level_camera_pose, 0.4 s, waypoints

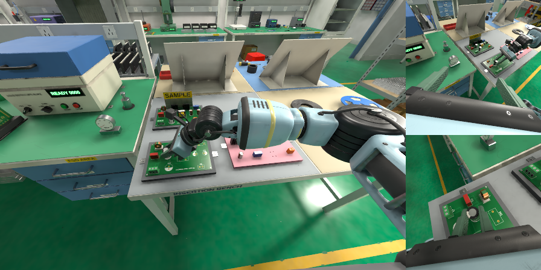R -128 377 293, -70 70 10, 13 0 99, 23. L -423 134 145, 44 52 73, 81 13 -58, 110. Base. Head -3 45. Camera 421, 0 71 70, 100 0 0
R468594323430570510513500599023 L394534286544552573581513442110 B500500500 E500500

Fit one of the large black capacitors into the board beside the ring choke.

R468596323430570510514500599000 E501500
